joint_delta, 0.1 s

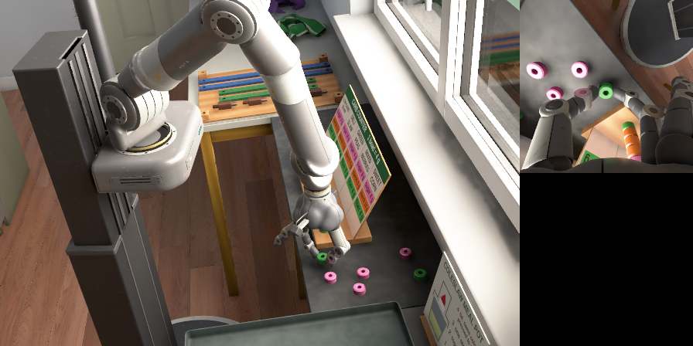R joints 29 47 21 128 -70 20 -101, 449 -62 34, 0 0 -100, -83 56 0, 23, tips 0 -25 176, 30 113 166, 0 21 178, -30 109 169. Torso joints 878. Camera 531 -1227 1083, -14 81 -56, 99 10 -11

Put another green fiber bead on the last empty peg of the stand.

R517455539533530525480485t500507498i500492505m500490497r500499500
